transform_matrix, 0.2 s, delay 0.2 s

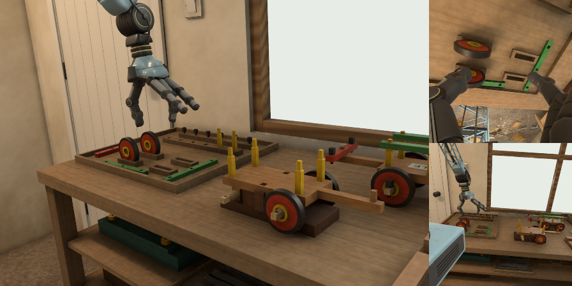R 700 112 963, 3 -16 -99, 37 -92 16, 98, tips 0 -62 176, 30 125 157, 0 59 178, -30 125 157. Camera 123 -890 1181, 60 76 -26, 77 -63 -6
matrix: 0.931 0.365 0.025 0.700 0.364 -0.918 -0.157 0.112 -0.034 0.156 -0.987 0.963; gripper: 0.098; thumb: 0.000 -0.062 0.176; index: 0.030 0.125 0.157; middle: 0.000 0.059 0.178; ring: -0.030 0.125 0.157

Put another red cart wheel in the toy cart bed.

matrix: 0.988 0.153 0.034 0.705 0.157 -0.966 -0.205 0.168 0.001 0.207 -0.978 0.927; middle: 0.000 0.060 0.178
